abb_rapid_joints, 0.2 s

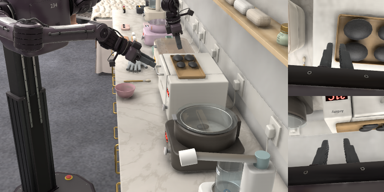R joints 92 9 -98 97 -31 -36 116, 534 215 281, 61 61 -50, -70 71 0, 30. L joints 144 77 -140 97 -85 -2 -30, 466 512 261, 18 19 -97, 71 -71 0, 13. Torso joints 867. Camera 1432 -926 865, -57 69 -45, 77 64 1
T_ROB_R: MoveAbsJ [91.7,9.3,-97.9,97.5,-31.0,-36.1,115.7], vmax, fine, tool0;
T_ROB_R: g_MoveTo 30.1;
T_ROB_L: MoveAbsJ [144.0,76.9,-139.8,96.7,-84.5,-2.4,-29.8], vmax, fine, tool0;
T_ROB_L: g_MoveTo 13.3;
Set_torso [866.7];

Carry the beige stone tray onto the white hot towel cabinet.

T_ROB_R: MoveAbsJ [91.6,9.5,-98.0,97.6,-30.8,-36.1,115.6], vmax, fine, tool0;
T_ROB_L: MoveAbsJ [143.9,76.9,-139.7,97.0,-84.6,-2.4,-29.6], vmax, fine, tool0;
